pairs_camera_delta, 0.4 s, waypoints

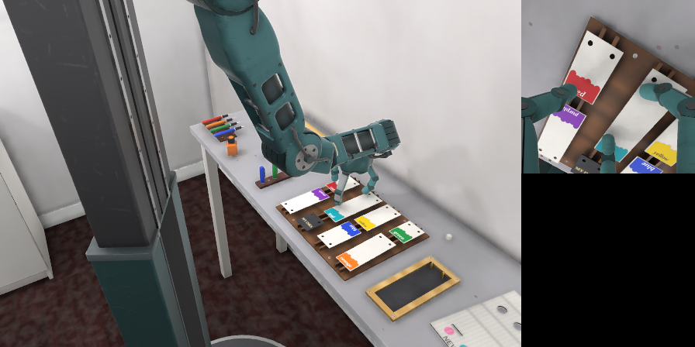R 231 41 1147, -2 72 69, 48 61 -62, 84, tips 0 -50 153, 44 25 153, -43 25 152. Base. Camera 752, -5 -81 -58

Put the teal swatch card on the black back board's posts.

position x=+31 y=+10 z=-34 rotation rx=-1.3 ry=+7.0 rz=-8.7 grip=+1 thumb thumb_x=+0 thumb_y=+0 thumb_z=+0 index index_x=+0 index_y=+0 index_z=+0 middle middle_x=-1 middle_y=+0 middle_z=+0 | base forward=+0 left=+0 turn_left=+0.0
